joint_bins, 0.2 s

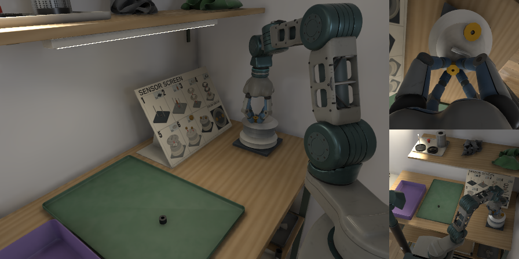R joints 46 -10 14 99 0 67 167, 477 -342 132, 0 0 -100, -92 39 0, 21, tips 0 -22 156, 18 0 156, 0 18 156, -21 0 156. Torso joints 593. Base. Camera 119 498 532, 55 -71 -45, -80 -60 -3

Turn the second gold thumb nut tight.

130 126 128 127 127 129 116 25 128 110 137 152 128 143 129 151 142 102 128 144 128 128 128 128
